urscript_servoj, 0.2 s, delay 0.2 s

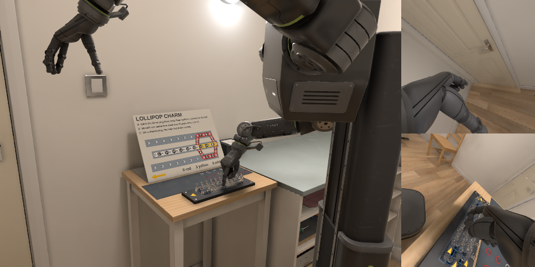R joints -49 19 28 116 -116 61 113, 189 -351 37, -7 -6 -100, 77 64 -9, 0, tips 27 65 79, 24 92 102, 5 33 54, -8 31 49, -18 31 46. L joints 123 28 -112 98 83 -67 72, 566 72 461, 0 0 -100, -100 0 0, 81, tips 13 10 103, 18 -89 104, 3 -89 105, -11 -90 102, -24 -88 86. Torso joints 860. Base. Camera 238 682 466, 7 -97 -23, -100 -8 1
servoj([-0.8470, 0.3259, 0.4943, 2.0247, -2.0290, 1.0647, 1.9808]) # right
rq_move(255) # right
set_thumb([0.027, 0.065, 0.079]) # right
set_index([0.024, 0.092, 0.102]) # right
set_middle([0.005, 0.033, 0.054]) # right
set_ring([-0.008, 0.031, 0.049]) # right
set_little([-0.018, 0.031, 0.046]) # right
servoj([2.1514, 0.4843, -1.9578, 1.7121, 1.4471, -1.1684, 1.2639]) # left
rq_move(0) # left
set_thumb([0.013, 0.010, 0.103]) # left
set_index([0.018, -0.089, 0.104]) # left
set_middle([0.003, -0.089, 0.105]) # left
set_ring([-0.011, -0.090, 0.102]) # left
set_little([-0.024, -0.088, 0.086]) # left
set_torso([0.860])
set_base([0.000, 0.000, 0.0000])

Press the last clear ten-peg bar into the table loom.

servoj([-0.8617, 0.3308, 0.5029, 2.0939, -2.0997, 1.1087, 2.0635]) # right
set_thumb([0.028, 0.065, 0.079]) # right
set_index([0.025, 0.094, 0.101]) # right
set_ring([-0.008, 0.032, 0.049]) # right
set_little([-0.018, 0.031, 0.047]) # right
servoj([2.1534, 0.4851, -1.9568, 1.7131, 1.4486, -1.1699, 1.2634]) # left
set_base([0.000, 0.000, 0.0004])
